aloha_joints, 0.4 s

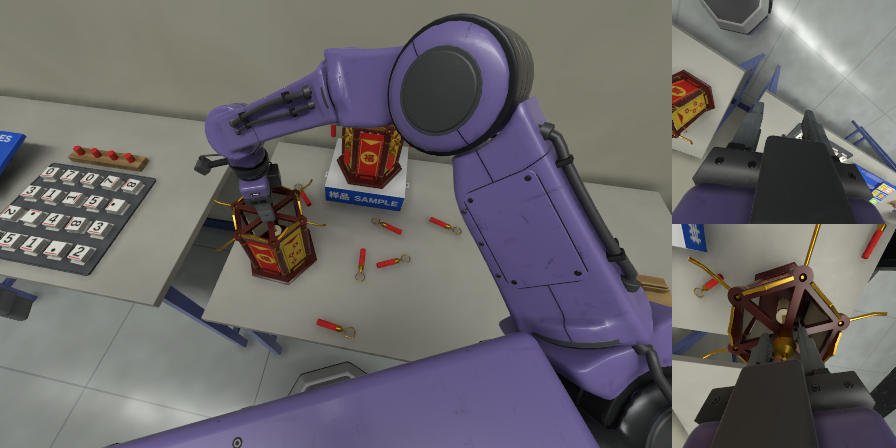R joints 129 -13 37 77 -8 -68 161, 507 45 214, 0 -2 -100, -100 6 0, 39. L joints 93 104 107 128 -28 -134 -104, 330 420 323, 0 0 -100, 0 100 0, 56. Torso joints 812. Base. Head -14 57. Camera 118 -16 714, 52 -13 -84, -24 -97 0
[1.619, 1.808, 1.870, 2.235, -0.492, -2.340, -1.818, 0.59, 2.247, -0.226, 0.653, 1.339, -0.139, -1.180, 2.808, 0.41, 0.812, 0.000, 0.000, 0.000, -0.240, 1.000]

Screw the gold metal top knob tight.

[1.618, 1.805, 1.875, 2.234, -0.487, -2.345, -1.811, 0.59, 2.196, -0.158, 0.740, 1.348, -0.277, -1.216, 2.458, 0.41, 0.811, 0.000, 0.000, 0.000, -0.238, 1.000]
